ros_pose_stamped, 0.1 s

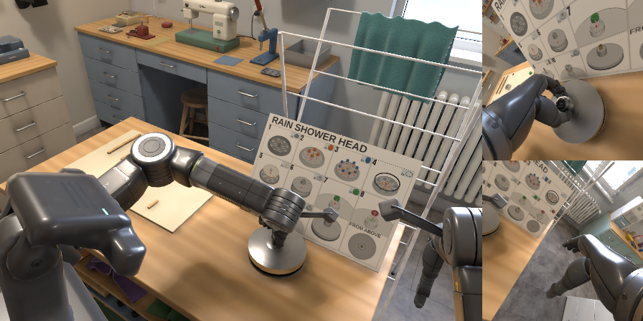R 557 -277 255, 0 0 -100, 97 24 0, 96, tips 15 -12 123, 21 106 124, 4 106 125, -13 107 122, -28 104 102. L 567 46 69, 0 0 -100, -70 -71 0, 29, tips 16 -24 124, 24 -68 125, 7 -68 125, -10 -43 56, -22 -42 51. Base. Camera 61 -323 748, 57 58 -58, 73 -68 3
right_pose: {position: {x: 0.5569, y: -0.2773, z: 0.2546}, orientation: {x: -0.618, y: -0.786, z: 0.000, w: 0.001}}
right_gripper: {position: 0.0960}
right_thumb: {thumb_x: 0.0149, thumb_y: -0.0120, thumb_z: 0.1231}
right_index: {index_x: 0.0211, index_y: 0.1056, index_z: 0.1242}
right_middle: {middle_x: 0.0040, middle_y: 0.1063, middle_z: 0.1253}
right_ring: {ring_x: -0.0125, ring_y: 0.1067, ring_z: 0.1216}
right_little: {little_x: -0.0281, little_y: 0.1044, little_z: 0.1022}
left_pose: {position: {x: 0.5672, y: 0.0456, z: 0.0688}, orientation: {x: -0.925, y: 0.379, z: 0.000, w: 0.002}}
left_gripper: {position: 0.0288}
left_thumb: {thumb_x: 0.0157, thumb_y: -0.0242, thumb_z: 0.1241}
left_index: {index_x: 0.0243, index_y: -0.0678, index_z: 0.1251}
left_middle: {middle_x: 0.0065, middle_y: -0.0683, middle_z: 0.1250}
left_ring: {ring_x: -0.0104, ring_y: -0.0432, ring_z: 0.0557}
left_little: {little_x: -0.0217, little_y: -0.0415, little_z: 0.0513}
base: {forward: 0.0000, left: 0.0000, turn_left: 0.000}

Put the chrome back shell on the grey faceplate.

right_pose: {position: {x: 0.5569, y: -0.2771, z: 0.2547}, orientation: {x: -0.618, y: -0.786, z: 0.001, w: 0.001}}
left_pose: {position: {x: 0.5678, y: 0.0459, z: 0.0665}, orientation: {x: -0.925, y: 0.379, z: 0.000, w: 0.002}}
left_gripper: {position: 0.0138}
left_thumb: {thumb_x: 0.0165, thumb_y: -0.0380, thumb_z: 0.1208}
left_index: {index_x: 0.0233, index_y: -0.0616, index_z: 0.1235}
left_middle: {middle_x: 0.0063, middle_y: -0.0621, middle_z: 0.1229}
left_ring: {ring_x: -0.0106, ring_y: -0.0435, ring_z: 0.0554}
left_little: {little_x: -0.0212, little_y: -0.0415, little_z: 0.0514}
base: {forward: -0.0001, left: -0.0001, turn_left: 0.000}
